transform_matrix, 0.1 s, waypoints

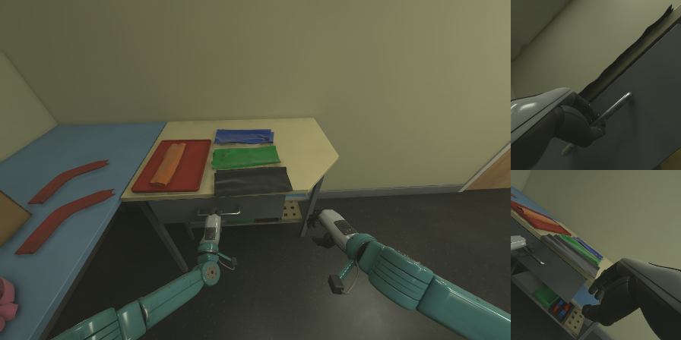R 443 -160 863, 34 20 -92, 91 15 37, 20, tips 15 29 124, 21 64 125, 4 64 125. L 606 144 713, 87 3 -50, -50 -2 -87, 0, tips 16 -45 122, 22 -53 124, 5 -50 122. Base. Head 0 41. Camera 171 0 1326, 75 0 -66, 0 -100 0
right matrix: -0.215 0.914 0.343 0.443 0.968 0.153 0.198 -0.160 0.129 0.375 -0.918 0.863; gripper: 0.020; thumb: 0.015 0.029 0.124; index: 0.021 0.064 0.125; middle: 0.004 0.064 0.125
left matrix: 0.036 -0.500 0.865 0.606 -0.999 -0.018 0.031 0.144 0.001 -0.866 -0.500 0.713; gripper: 0.000; thumb: 0.016 -0.045 0.122; index: 0.022 -0.053 0.124; middle: 0.005 -0.050 0.122
base: 0.000 0.000 0.000
head: 0.000 0.720

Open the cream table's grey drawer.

right matrix: -0.215 0.914 0.344 0.442 0.968 0.153 0.199 -0.161 0.129 0.376 -0.918 0.863; index: 0.021 0.065 0.125
left matrix: 0.036 -0.503 0.864 0.605 -0.999 -0.018 0.031 0.143 0.000 -0.864 -0.503 0.717; thumb: 0.020 -0.073 0.106; index: 0.019 -0.034 0.114; middle: 0.005 -0.044 0.119
head: -0.006 0.719
